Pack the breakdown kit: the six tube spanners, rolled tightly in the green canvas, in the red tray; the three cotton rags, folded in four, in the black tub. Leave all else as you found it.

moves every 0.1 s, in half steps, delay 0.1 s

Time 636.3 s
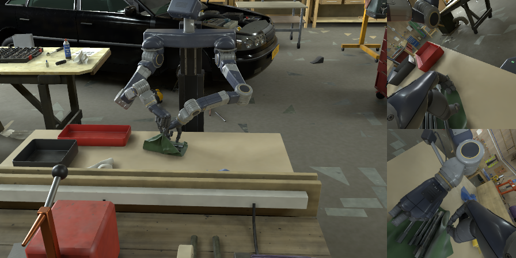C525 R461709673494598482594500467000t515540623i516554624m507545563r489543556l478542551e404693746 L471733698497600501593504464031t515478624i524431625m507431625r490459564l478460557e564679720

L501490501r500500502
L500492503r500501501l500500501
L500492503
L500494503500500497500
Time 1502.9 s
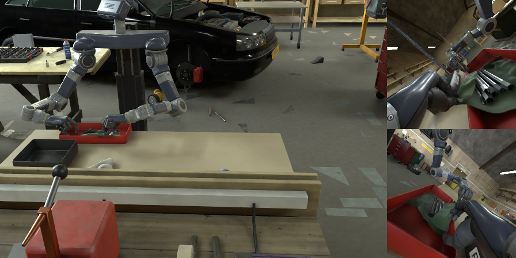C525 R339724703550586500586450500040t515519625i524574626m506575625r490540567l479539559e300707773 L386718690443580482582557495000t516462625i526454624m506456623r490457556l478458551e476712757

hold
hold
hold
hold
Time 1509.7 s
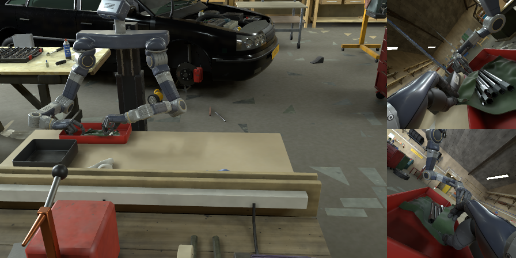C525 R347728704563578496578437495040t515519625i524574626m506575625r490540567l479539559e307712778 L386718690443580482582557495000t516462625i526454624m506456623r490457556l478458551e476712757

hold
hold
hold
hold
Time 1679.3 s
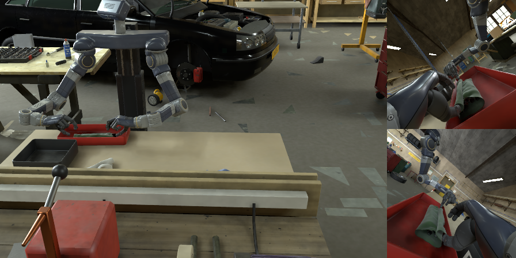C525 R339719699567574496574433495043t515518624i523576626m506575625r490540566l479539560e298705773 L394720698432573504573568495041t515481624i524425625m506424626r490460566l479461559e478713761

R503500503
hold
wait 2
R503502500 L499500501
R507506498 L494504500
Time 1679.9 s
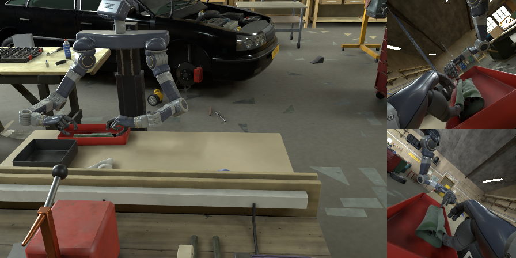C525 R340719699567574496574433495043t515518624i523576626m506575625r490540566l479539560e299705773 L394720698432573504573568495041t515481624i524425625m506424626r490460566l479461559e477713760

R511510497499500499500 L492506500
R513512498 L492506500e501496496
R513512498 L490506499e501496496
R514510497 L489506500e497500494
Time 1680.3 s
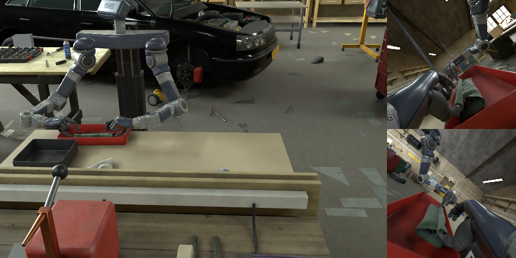C525 R342721698568574496573432496043t515518624i523576626m506575625r490540566l479539560e300706772 L392722698432573504573568495041t515481624i524425625m506424626r490460566l479461559e477712760

R517506496 L485504502e496502496
R520504499500500497500 L485502502e496500496
R520502502 L482500502e494498495
R518502501500500500500 L482500502e494500495
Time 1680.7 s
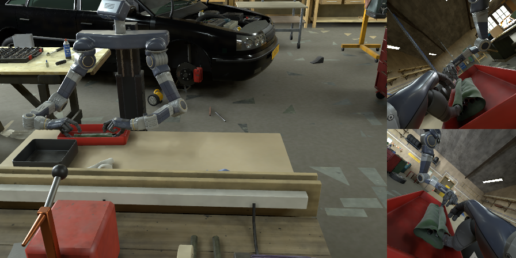C525 R345723698568573496573431496043t515518624i523576626m506575625r490540566l479539560e301707772 L389723698432573504573568495041t515481624i524425625m506424626r490460566l479461559e476712758

R520502499 L482500502e494500495
R520500499 L483500501e495500493
R516498501 L486494501e498498493
R513496501 L489488500e500496492
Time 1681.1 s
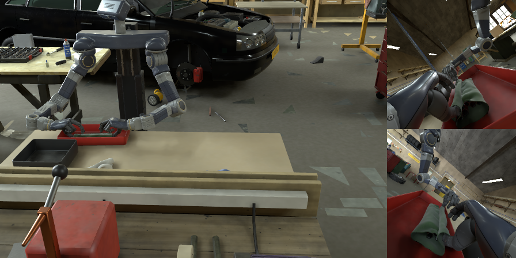C525 R349724697568573496573432496043t515518624i523576626m506575625r490540566l479539560e302708772 L385723698432573504573568495041t515481624i524425625m506424626r490460566l479461559e475712757

R510494501 L492482500e500494492
R507492501 L493482499499498501500e500494492
R507492501 L494482500
R504492501 L496484502
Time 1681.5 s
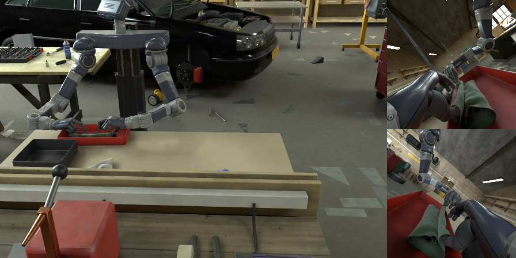C525 R351722697568573496573432496043t515518624i523576626m506575625r490540566l479539560e303708772 L383720697432573504573568496041t515481624i524425625m506424626r490460566l479461559e475711756

R503494503 L497488500
R501496501 L500492500
R501498501 L501494501
hold
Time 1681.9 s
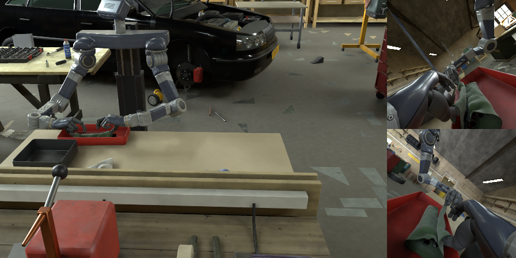C525 R351722697568573496573432496043t515518624i523576626m506575625r490540566l479539560e303708772 L382717697432573503573568496041t515481624i524425625m506424626r490460566l479461559e475711755

hold
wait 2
Rt500504500i500494500m500495500 Lt500495500i500505500m500505500
hold
Rt500504500i500494500m500495500 Lt500495500i500505500m500506500
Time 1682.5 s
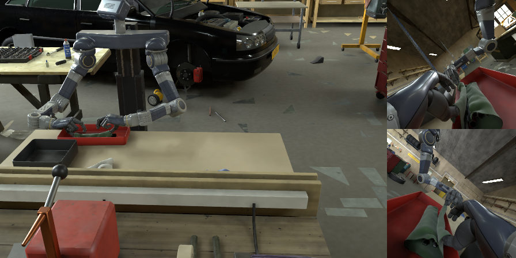C525 R351722697568573496573432496036t515520624i523571626m506572625r490540566l479539560e303708772 L382717697432573503573568496034t515478624i524428625m506428626r490460566l479461559e475711755

Rt500504500i500494500m500495500 Lt500496500i500505500m500506500
Rt500504500i500494500m500495500 Li500505500m500506500
Rt500504500i500494500m500495500 Lt500497500i500505500m500506500
Rt500504500i500494500m500495500 Lt500497500i500505500m500506500
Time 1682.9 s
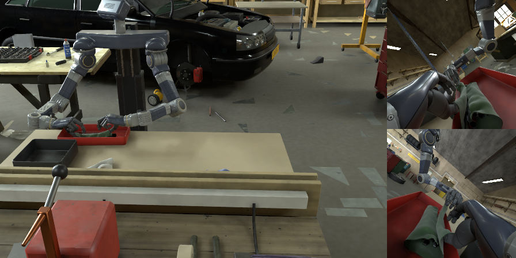C525 R351722697568573496573432496025t515525624i523564626m506566625r490540566l479539560e303708772 L382717697432573503573568496024t515474624i524434625m506435626r490460566l479461559e475711755

Rt500504500i500494500m500495500 Lt500496500i500505500m500506500
Rt500504500i500493500m500494500 Lt500496500i500506500m500506500
Rt500504500i500493500m500494500 Lt500496500i500506500m500506500
Rt500505500i500493499m500494500 Lt500496500i500506500m500506500
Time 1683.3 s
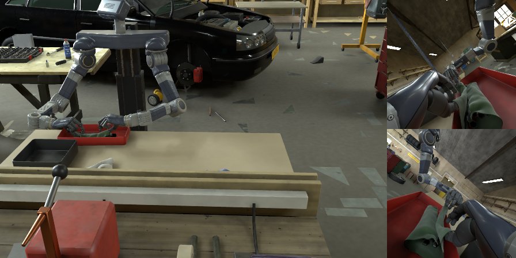C525 R351722697568573496573432496013t515529624i524556626m506559626r490540566l479539560e303708772 L382717697432573503573568496013t515470624i524441626m506443626r490460566l479461559e475711755

Rt500505500i500493499m500494500 Lt500496500i500506500m500506500
Rt500505500i500494499m500494500 Lt500496500i500506499m500506499
Rt500505500i500495499m500494500 Lt500495500i500506499m500506499
Rt500505500m500494499 Lt499495500i500505499m500505499
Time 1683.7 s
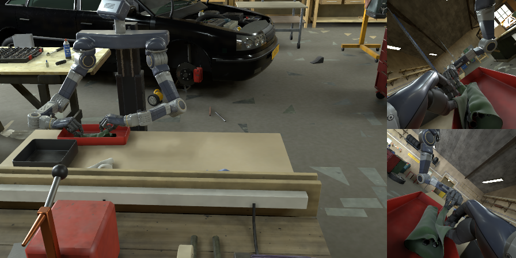C525 R351722697568573496573432496000t515535625i524549625m507551626r490540566l479539560e303708772 L382717697432573503573568496001t516465624i524449625m506451625r490460566l479461559e475711755

Rt500506500m500495499 Lt499495500i500504500m500503500
Rt500507499 Lt500494500i499503500
Rt500505499i499499500m499498499 Lt500493500
Rt501514495i498495498m499493496r500500499l500500499 Lt500492499
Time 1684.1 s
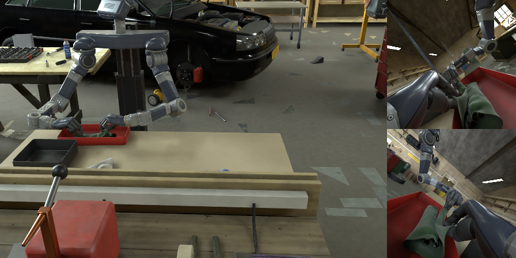C525 R351722697568573496573432496000t515536625i524549625m507550626r490540566l479539560e303708772 L382717697432573503573568496000t515463626i524451625m507451626r490460566l479461559e475711755

Rt502523491i496490496m498488494r500500497l500500497 Lt501490497i499504499m499505498
Rt504530487i496488494m498485491 Lt502481493i497509497m499510495r500500497l500500498
Rm497486492r500500497l501500497 Lt503472488i496513494m498514492
Ri496489495m497486492r500500497l501501498 Lt504470487i495514494m497514492r500500497l501500497
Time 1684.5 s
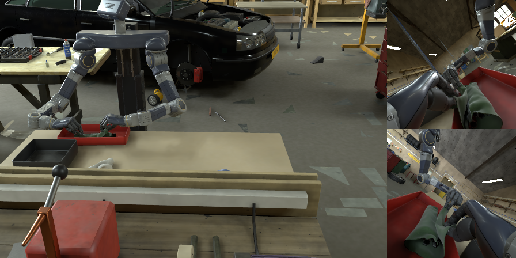C525 R351722697568573496573432496000t515539624i525546624m507549626r490540563l479539557e303708772 L382717697432573503573568496000t515462626i525453624m508452626r490460564l478461558e475711755

R499500501i494491496r500500497l501501498 L501500501i495511495r500500497l501499497
R497502503r500500497l500500498 L503502503m497513492r500500497
R497502503i495489495r500500497l500500498 L503502503t504471487r500500497l500499498
Rl500500498 L504502501r500500497l500500498
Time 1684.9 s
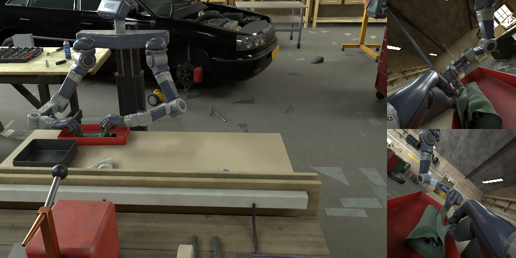C525 R351722697568573496573432496000t513539624i520548625m506549626r491540559l479540554e303708772 L382718697432573503573568496000t515461625i525454624m507452626r490460561l479460555e475711755

R499500501t505527488i499487494r499501498l500501498 L504502501l500500498
R497502503 L504502501r500499497l500499498
R497502503l500501499 L504502501l500499498
R499502501r500501499l500501499 L506502503
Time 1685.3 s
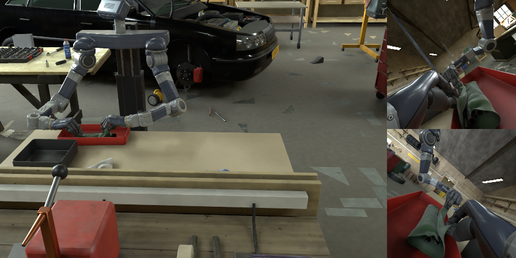C525 R350723697568573496573432496000t513539624i520548625m506549626r490540557l479541552e303708772 L383718697432573503573568496000t515461625i525454624m507452626r490459557l478459552e475711755

R499502501 L506502503r500499499l500499499
R497502503r500502499 L503502503
L503502503r500499499
R499500501m498485491 L504502501r500499499
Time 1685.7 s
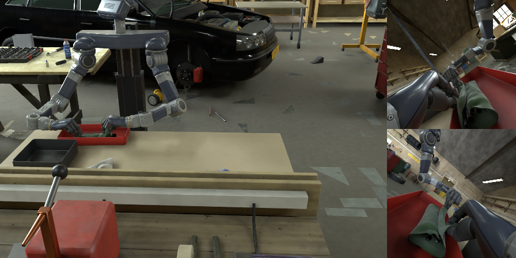C525 R350723697568573496573432496000t513539624i520548625m506549626r490542556l478542551e303708772 L384719697432573503573568496000t515461625i525454624m507452626r490458556l478458551e475711756

R499502501 L504502501
R496502502 L504502501
hold
R499500501 L503500503
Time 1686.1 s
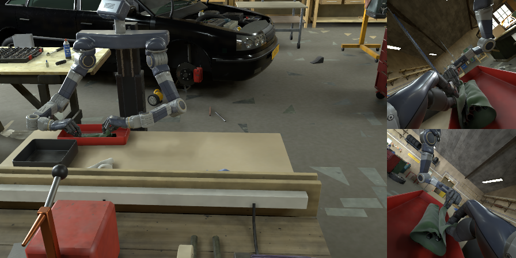C525 R349724697568573496573432496000t513539624i520548625m507549626r490542556l478542551e303708772 L384720697432573503573568496000t515461625i525454624m507452626r490457556l478458551e475711756

hold
hold
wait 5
R502496504497502500500 L500498503499500499500
R500492506496504502500 L502498504496498499500
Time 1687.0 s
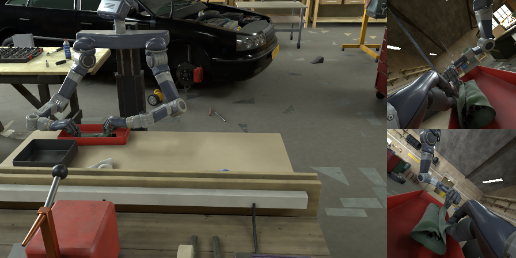C525 R349724697568573496573432496000t513539624i520548625m507549626r490542556l478542551e303708772 L385720697432573503573568496000t515461625i525454624m507452626r490457556l478458551e475711756

R502490507496506502500 L502500507494496500500
R502488507493506502500 L503500508493494499500
R500486508493506502500 L503498508493494499500
R500486508493506502500 L502498507493494499500
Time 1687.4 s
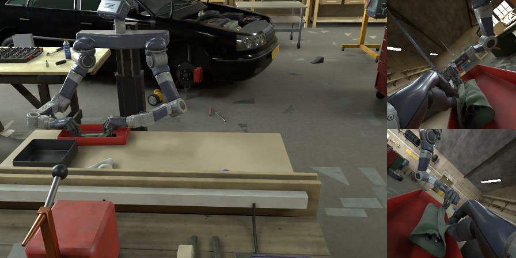C525 R349722698567574490574432496000t513539624i520548625m507549626r490542556l478542551e304710776 L385720698433574498574567495000t515461625i525454624m507452626r490457556l478458551e475713760

R502488507493506502500 L502498507493494499500
R500490506493506502500 L500498508494494500500
R500492506496504502500 L502498507496496499500
R502492504497502500500 L502498504497498500500
